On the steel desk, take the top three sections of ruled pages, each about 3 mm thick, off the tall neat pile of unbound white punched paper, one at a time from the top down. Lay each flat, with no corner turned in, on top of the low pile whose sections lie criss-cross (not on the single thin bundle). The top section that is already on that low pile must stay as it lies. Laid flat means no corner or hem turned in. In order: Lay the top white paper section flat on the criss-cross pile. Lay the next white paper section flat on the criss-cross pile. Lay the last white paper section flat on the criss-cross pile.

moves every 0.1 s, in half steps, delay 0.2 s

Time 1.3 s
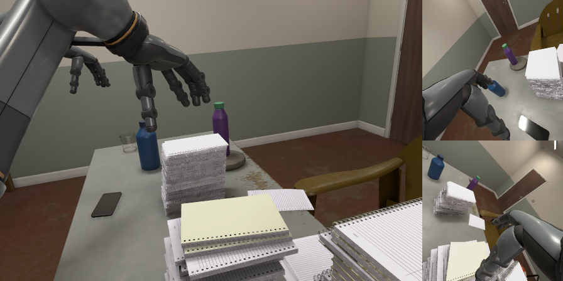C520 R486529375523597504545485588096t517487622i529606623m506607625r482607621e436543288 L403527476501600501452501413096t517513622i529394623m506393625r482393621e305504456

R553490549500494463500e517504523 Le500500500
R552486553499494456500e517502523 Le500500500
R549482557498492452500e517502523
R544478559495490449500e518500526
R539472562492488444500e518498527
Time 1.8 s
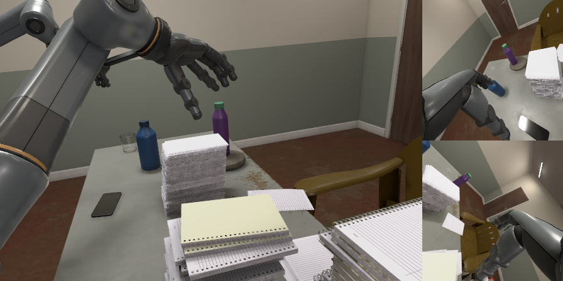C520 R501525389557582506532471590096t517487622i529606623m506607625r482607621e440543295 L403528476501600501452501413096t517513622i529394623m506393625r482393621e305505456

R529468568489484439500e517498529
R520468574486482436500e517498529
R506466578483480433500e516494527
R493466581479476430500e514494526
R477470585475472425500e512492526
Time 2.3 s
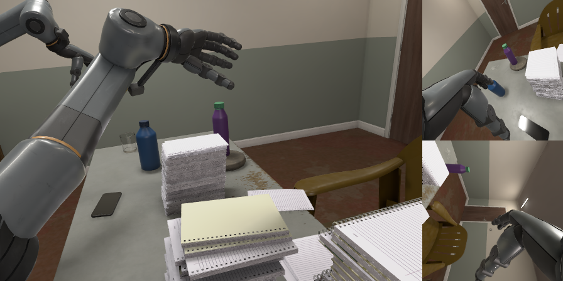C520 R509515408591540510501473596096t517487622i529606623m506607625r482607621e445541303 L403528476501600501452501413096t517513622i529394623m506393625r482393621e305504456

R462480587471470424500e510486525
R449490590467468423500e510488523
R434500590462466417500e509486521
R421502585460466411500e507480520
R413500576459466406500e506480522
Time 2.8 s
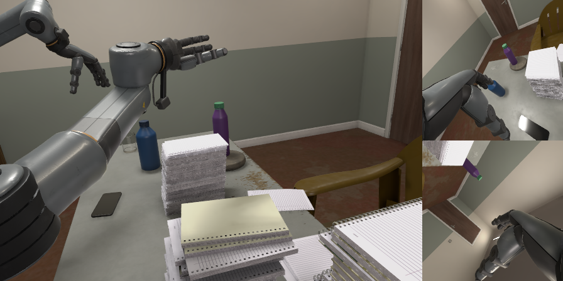C520 R498508433591477535467515593096t517487622i529606623m506607625r482607621e448537309 L403527476501600501451501413096t517513622i529394623m506393625r482393621e305504456

R410496565460470402500e505476520
R413502553458474400500 L498500499
R420518545457478399500
R432536536457480399500
R447552527454482401500
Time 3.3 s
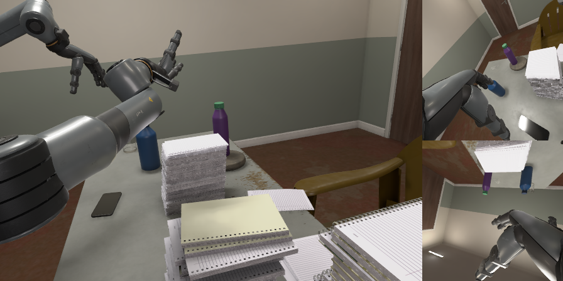C520 R473509451532438572490573567096t517487622i529606623m506607625r482607621e449530314 L403527476501600501452501413096t517513622i529394623m506393625r482393621e305504456

R462568519450484402500e498474508
R474576512448484401500e499480510
R481580507449484404500e499482510
R481570503453480411500e500484508
R486564498454482415500e501486513
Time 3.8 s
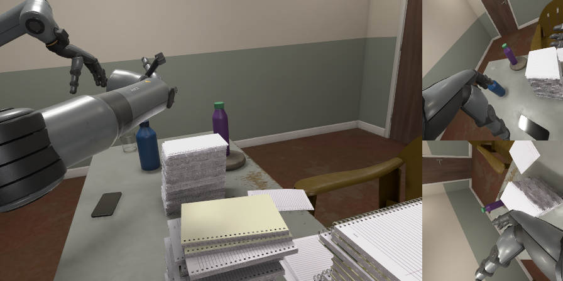C520 R461529456473478594557575534096t517487622i529606623m506607625r482607621e449524317 L403528476501600501452501413096t517513622i529394623m506393625r482393621e305504456

R497558495455484420500e501484513
R509552490457484422500e499482512
R523546483458486425500e499486510
R534536480459490429500e498486506
R542528476460494433500e498486508
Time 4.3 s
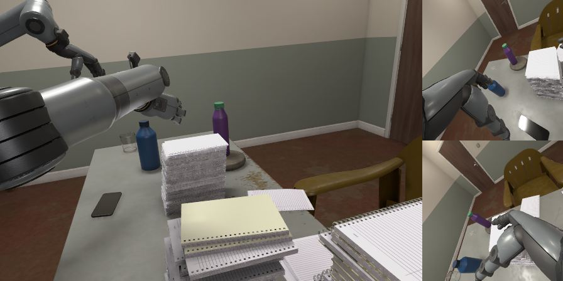C520 R462547454466542584594526524096t517487622i529606623m506607625r482607621e448520319 L403527476501600501452501413096t517513622i529394623m506393625r482393621e305504456

R546516475463496436500e498486508
R550510474464498441500e498486508
R553500473467500446500e497486505
R553494473468502450500e497488503
R549488472471504455500e497488503
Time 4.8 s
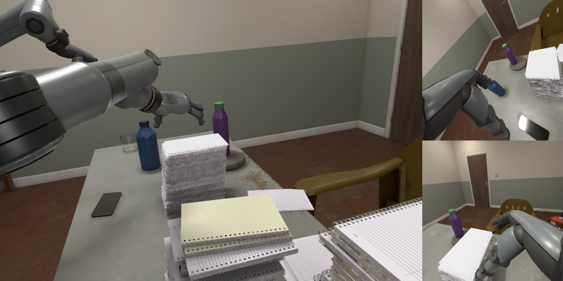C520 R477553446501579561593478528096t517487622i529606623m506607625r482607621e448516321 L403528476501600501452501413096t517513622i529394623m506393625r482393621e305504456

R547484473474504458500e497488503
R542480474475504462500e498490501
R538478475478506467500e498492501
R533480478481506470500e498492501
R528480481484506475500
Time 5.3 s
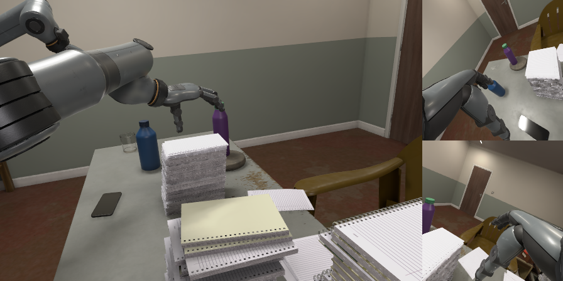C520 R490548437535585539581452533096t517487622i529606623m506607625r482607621e447513321 L403527476501600501451501413096t517513622i529394623m506393625r482393621e305504456

R523482485487504480500
R518484488490504485500
R513488491493504488500
R508492494496502493500
hold
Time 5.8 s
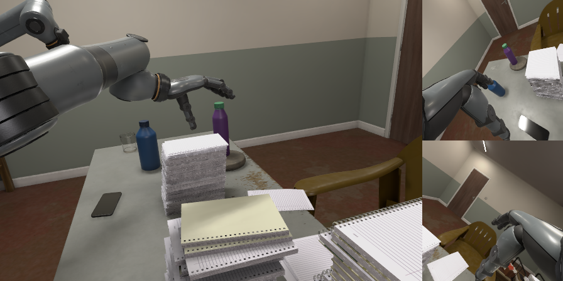C520 R497544433551581527573442537096t517487622i529606623m506607625r482607621e447512321 L403528476501600501451501413096t517513622i529394623m506393625r482393621e304504456

R501498498
hold
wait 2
R500504500 L500504500
R500516500e498510501 L500516500e501514498
R498532499e498528501 L500532500e501532498
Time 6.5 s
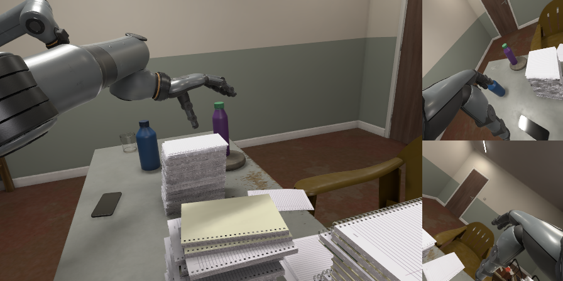C520 R498543432552581527572441537096t517487622i529606623m506607625r482607621e447512321 L403528476501600501451501413096t517513622i529394623m506393625r482393621e304504456

R499544502e500542500 L500544500e498542499
R500552500e501544502 L500552500e498544501
R500548500e500542500 L500548500e498544501
R500540500e500542500 L500540500e500542500
R498538499e500540500 L498538499e500540500
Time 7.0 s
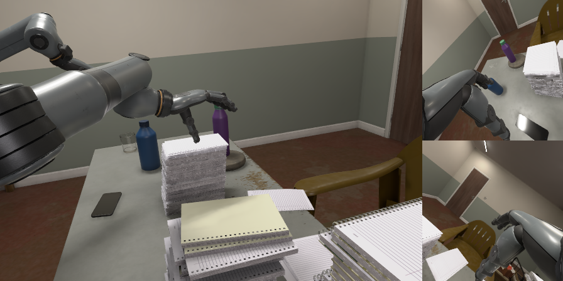C520 R498556432552581527572441537096t517487622i529606623m506607625r482607621e446522321 L403540476500600501451501413096t517513622i529394623m506393625r482393621e304515456

R498538499e500540500 L498538499e500540500
R500530500e500540500 L500530500e502538499
Re500526500 L500514500e503522497
hold
R499498498 L498498499
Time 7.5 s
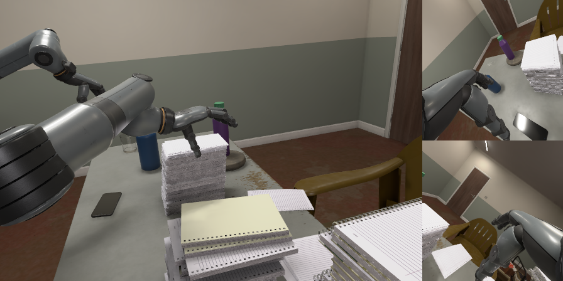C520 R498564432552581527572442537096t517487622i529606623m506607625r482607621e446532321 L403548476501600501451501413096t517513622i529394623m506393625r482393621e304525456

hold
hold
R504504518500498500500t500502501i500498501m500498500r500498500 L487496503500512500500
R505504535501496498500t500507502i499493501m500492500r501492500 L472490503500524500500
R503504557501492498500t500511501i499489501m500488500r501488500 L461488508500530500500
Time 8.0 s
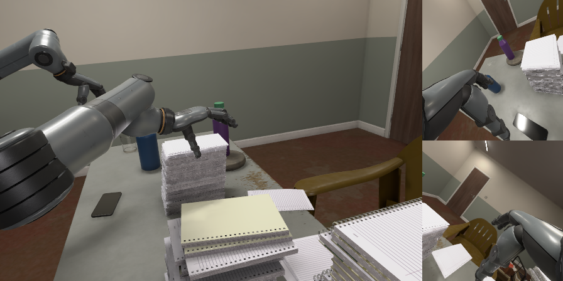C520 R498564433552581527572441537096t517488622i529606624m506607625r482607621e447532322 L402548476500600501448501414096t517513622i529394623m506393625r482393621e303525456

R507504574501488498500t500510501i499488500m500488500r501488500 L451488514498534501500
R511506590502486499500t500512500i499488500m500488500r501488500 L440488523498534501500
R513508599502486499500t500512500i499488500m500488500r501488500 L431488535498532499500
R512508601503484497500t500512500i499487500m500488500r501488500e500498585 L425488542498528499500
R512510603503484497500t500512500i499488500m500488500r501488500 L422488545500526500500
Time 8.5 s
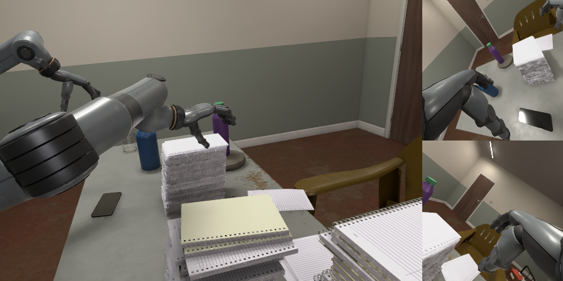C520 R501566458549580534566440545064t517506624i527586625m506587625r484587621e449531340 L385544483500600500423500436096t517513622i529394623m506393625r482393621e287530460

R509516600503486497500t500511500i499488500m500488500r501488500 L431490542500522500500
R506526595502490499500t500510500i499488500m500488500r501488500 L445494535499516502500
R502534583t500509500i500495500m500493500r500495500 L468496520499510502500e490528508
R498536568501498498500t500508500i500495500m500495500r500495500 L485498508e510544515
R496522536t500502500i500497500m500498500r500497500 L495502505498500499500e511532511
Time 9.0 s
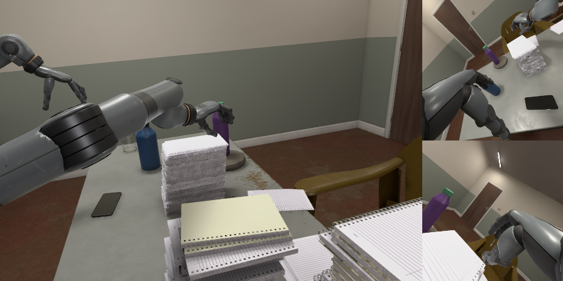C520 R503571481547579539561439550035t517520624i526570625m506572625r485571621e446535364 L371542491500600501414500449096t517513622i529394623m506393625r482393621e275536462

Rt501513497i499489498m500494499 L498500501e503510503
R499496498t500502500i500499500m500498500 Le502500501
Rt500511498i500495499m500497499
Rt499496501i500505501m500501500
hold
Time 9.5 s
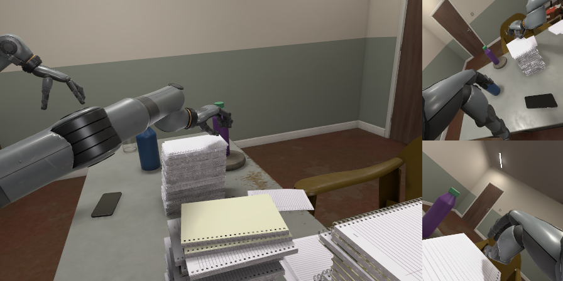C520 R502574486548579539560438550021t517529623i525565624m506567624r486568621e445537369 L370542492500600500414500449096t517513622i529394623m506393625r482393621e276540463

hold
R500500500
R499500502
hold
hold
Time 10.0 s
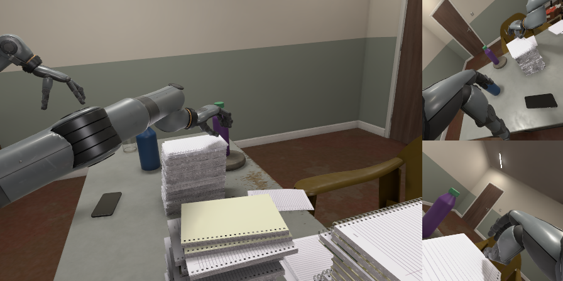C520 R502574486548579539560438550026t517526623i525568625m506568624r486568621e445537369 L370542492500600500414500449096t517513622i529394623m506393625r482393621e276540463

hold
hold
R502506509
R504512518
R502510515
hold
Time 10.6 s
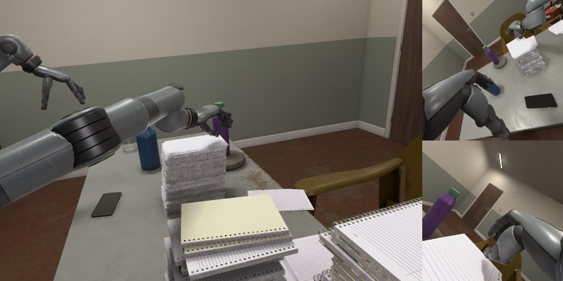C520 R502575488548579539560438551026t517525623i525568625m506568624r486568621e444538372 L370542492500600500414500449096t517513622i529394623m506393625r482393621e276540463

hold
hold
hold
hold
R501502498
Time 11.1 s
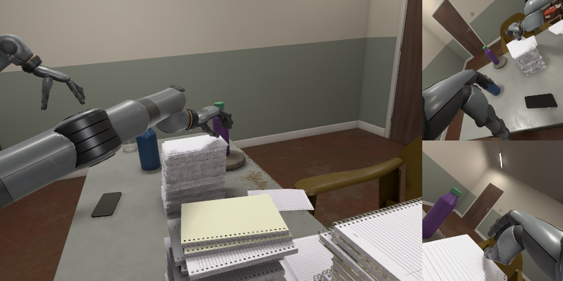C520 R503576489548579539560438550026t517525623i525568625m506568624r486568621e444538372 L370542492500600500414500449096t517513622i529394623m506393625r482393621e276540463

R501500496
hold
hold
hold
R500506500
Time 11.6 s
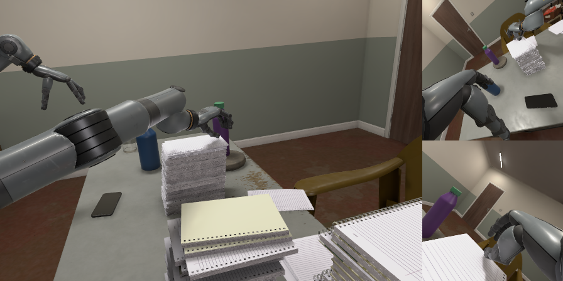C520 R503576489548579539560438551026t517525623i525568625m506568624r486568621e444538372 L370542492500600500414500449096t517513622i529394623m506393625r482393621e276540463

R500512500
R500516500
R500514500
R500508500
R500506500
hold
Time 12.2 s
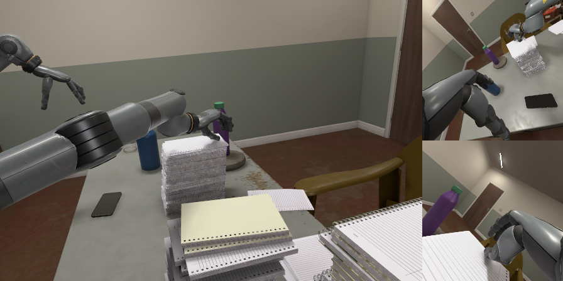C520 R503579488548579539560438550024t517527623i525568625m506568624r486568621e444539372 L370542492500600500414500449096t517513622i529394623m506393625r482393621e276540463

hold
R503492505t500497501
R508482508t500496501
R526484513
R540492513t500499500
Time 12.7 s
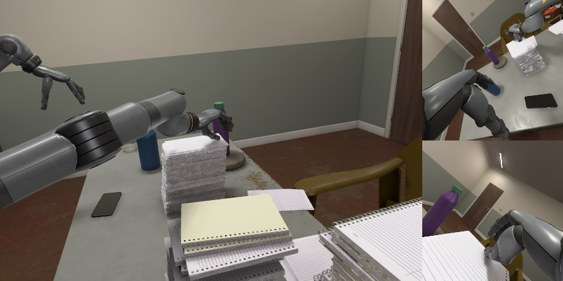C520 R504577489548579539560438551026t517525624i525568625m506568624r486568621e444539373 L370542492500600500414500449096t517513622i529394623m506393625r482393621e276540463

R541502511t500501500
R531508508
R517510505
R504510501
R490508497
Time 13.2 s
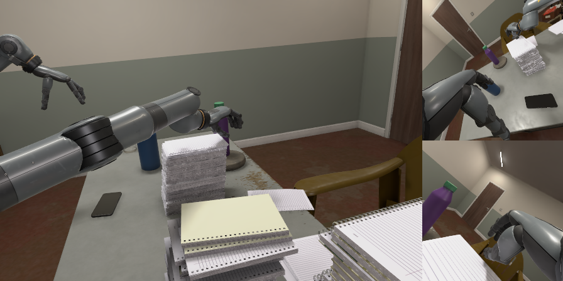C520 R512578492547579539560438551026t517525624i525568625m506568624r486568621e442544379 L370542492500600500414500449096t517513622i529394623m506393625r482393621e276540463

R483502493
R481498493
R481498495
R477498494
R473498493
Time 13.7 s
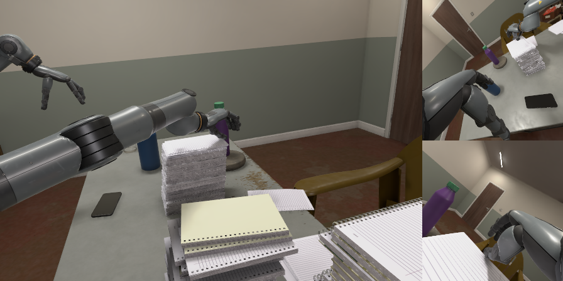C520 R507579491548579539560438550026t517526624i525568625m506568624r486568621e443542376 L370542492500600500414500449096t517513622i529394623m506393625r482393621e276540463

R469498492
R467500491
R469500492
R471500494
R483500495
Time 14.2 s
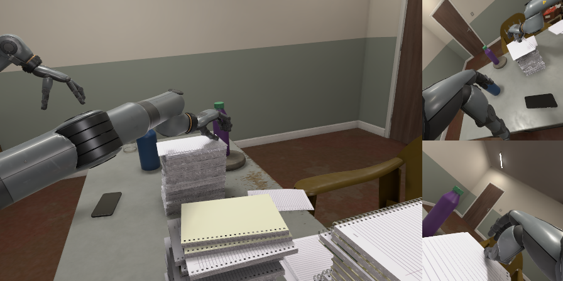C520 R500579489548578540560438550025t517526624i525568625m506568624r486568621e444539372 L370542492500600500414500449096t517513622i529394623m506393625r482393621e276540463

R494500498
Rt500499500
hold
R498498499
R498486499
R495476497
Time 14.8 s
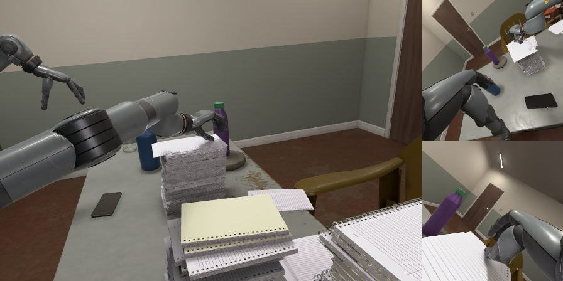C520 R498579488548579539560438550026t517526624i525568625m506568624r486568621e445538371 L370542492500600500414500449096t517513622i529394623m506393625r482393621e276540463

R476476489
R451482481t500497500i500503500m500503501r500503500
R428486475
R411488470500498500500m500503500e502472468
R401494469501492498500
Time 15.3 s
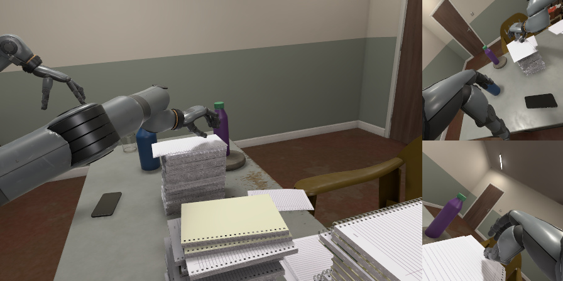C520 R488573485548578540560438550030t517523624i526570625m506570625r485570621e445534365 L370542492500600500414500449096t517513622i529394623m506393625r482393621e276540463

R396500470502486499500
R398504473502484499500
R396506472503484497500
R396508472503484497500
R399512475503484497500
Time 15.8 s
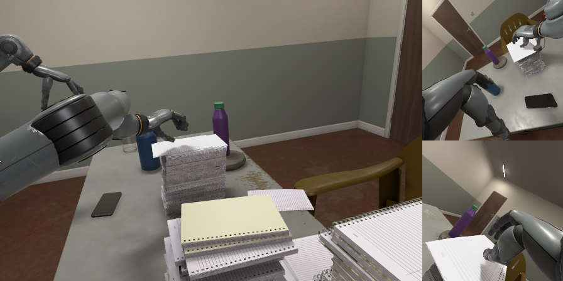C520 R460573477544576547552435555032t516522624i526571625m506571624r485571621e446529356 L370542492500600500414500449096t517513622i529394623m506393625r482393621e276540463

R424530482502486499500
R449550489501490498500
R479550494500496500500e500510515 L502500501
R496540499e499506512
R500520500
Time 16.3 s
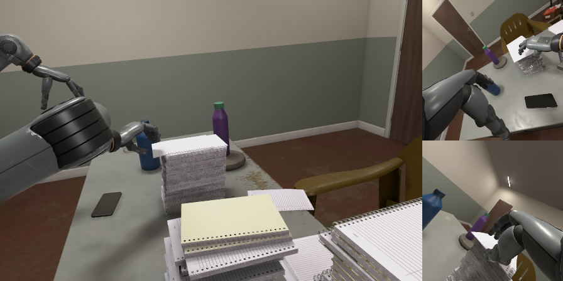C520 R442582472541574553545433559032t516522624i526571625m506571624r485571621e447531357 L370542492500600500414500449096t517513622i529394623m506393625r482393621e276540463

hold
hold
hold
R509500505
R519500507
R523500508
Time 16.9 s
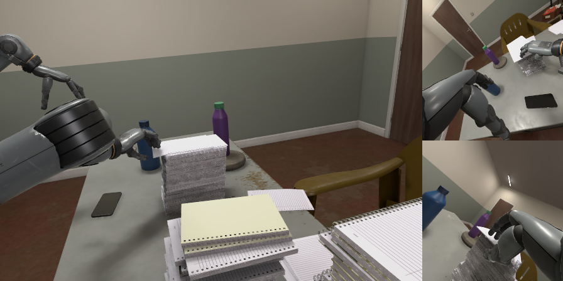C520 R442585473540574553545433559032t516522624i526571625m506571624r485571621e447531357 L370542492500600500414500449096t517513622i529394623m506393625r482393621e276540463

R523498508t500504500i500497500m500498500r500497500
R521498508t500506500i499495500m500495500r500495500
R517500507t500506500i499495500r500495500
R511500505t500505500i499494500m500495500r500495500
R504498501t500505500i499494500m500495500r500495500
